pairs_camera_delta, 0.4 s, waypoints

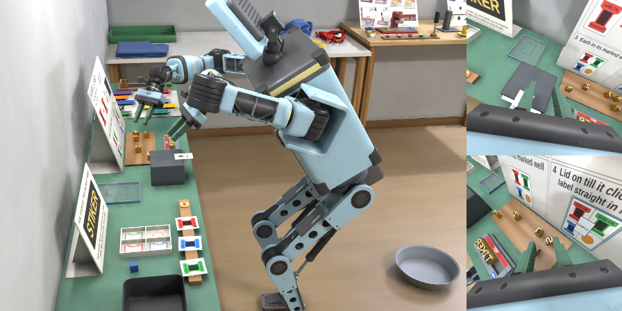R -357 -135 2005, -34 91 -25, -89 -23 40, 34. L -201 -68 1730, -69 72 6, -38 -44 82, 33. Base. Camera 1672, 2 -89 -46

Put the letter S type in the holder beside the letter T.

R: position x=-11 y=+12 z=+6 rotation rx=-0.1 ry=+1.9 rz=+0.8 | L: position x=+0 y=+0 z=+0 | base forward=+0 left=+0 turn_left=+0.0
